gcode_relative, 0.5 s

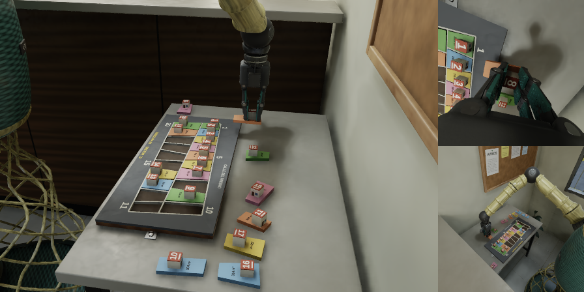R 804 -125 85, 0 0 -100, 94 -34 0, 23. Base. Camera 457 -1090 541, 22 84 -49, 97 -24 1

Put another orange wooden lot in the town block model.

G91 G1 X-88.2 Y-97.4 Z1.0 A-0.1 B0.1 C-1.3 S0.2
